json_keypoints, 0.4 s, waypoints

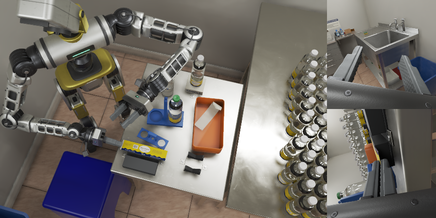R 427 -17 30, 66 73 -18, -12 -13 -98, 1. L 467 8 355, 34 -94 0, -85 -31 -42, 60. Base. Camera 932 -62 1393, -38 20 -90, 47 88 0
{"right": {"points": [346.9, -104.0, 51.3, 427.9, -15.4, 40.5, 425.4, -18.2, 19.8]}, "left": {"points": [425.9, 120.7, 355.1, 433.0, -4.4, 338.6, 500.9, 20.4, 372.3]}, "base": [0.0, 0.0, 0.000]}

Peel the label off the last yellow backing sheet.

{"right": {"points": [346.7, -104.0, 51.1, 427.6, -15.6, 39.8, 425.2, -18.2, 20.0]}, "left": {"points": [425.9, 120.8, 355.0, 433.0, -4.4, 338.4, 500.9, 20.4, 371.9]}}
